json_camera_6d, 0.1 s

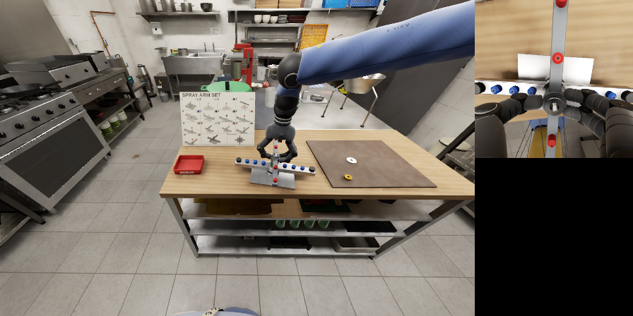R 167 3 699, 1 76 65, 98 12 -15, 31, tips 0 -29 158, 15 25 160, -15 25 160. Base. Camera 1409, 0 -76 -65
{"arm": {"position": [0.167, 0.003, 0.699], "rotation": [0.194, -0.638, 0.745, 0.981, 0.122, -0.152], "gripper": 0.031, "thumb": [0.000, -0.029, 0.158], "index": [0.015, 0.025, 0.160], "middle": [-0.015, 0.025, 0.160]}, "base": [0.000, 0.000, 0.000]}

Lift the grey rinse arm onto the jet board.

{"arm": {"position": [0.167, 0.003, 0.698], "rotation": [0.194, -0.638, 0.745, 0.981, 0.121, -0.152], "gripper": 0.016, "thumb": [0.000, -0.020, 0.155], "index": [0.015, 0.017, 0.157], "middle": [-0.015, 0.017, 0.157]}, "base": [0.000, 0.000, 0.000]}
